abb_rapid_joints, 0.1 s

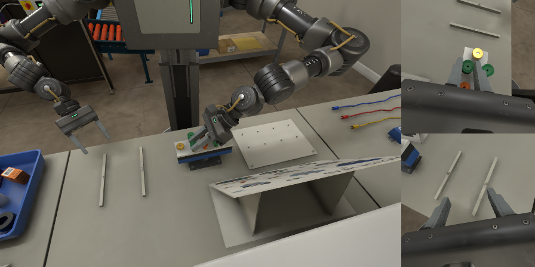R joints 29 65 -49 127 -35 -22 -107, 470 -250 915, 53 55 -65, 71 -71 -1, 72. L joints 73 43 -90 114 -37 -5 -107, 500 81 945, 17 -72 -67, -97 -23 0, 21. Torso joints 766. Camera 867 92 1429, -64 2 -76, 2 100 0
T_ROB_R: MoveAbsJ [28.9,65.4,-48.8,127.0,-34.7,-22.3,-106.9], vmax, fine, tool0;
T_ROB_R: g_MoveTo 72.2;
T_ROB_L: MoveAbsJ [73.0,43.3,-89.6,113.6,-36.8,-5.3,-106.7], vmax, fine, tool0;
T_ROB_L: g_MoveTo 21.4;
Set_torso [765.7];

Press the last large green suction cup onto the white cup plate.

T_ROB_R: MoveAbsJ [28.8,65.4,-48.8,127.0,-34.6,-22.3,-106.9], vmax, fine, tool0;
T_ROB_L: MoveAbsJ [73.5,43.1,-89.5,113.7,-37.6,-5.4,-106.0], vmax, fine, tool0;
T_ROB_L: g_MoveTo 0.3;
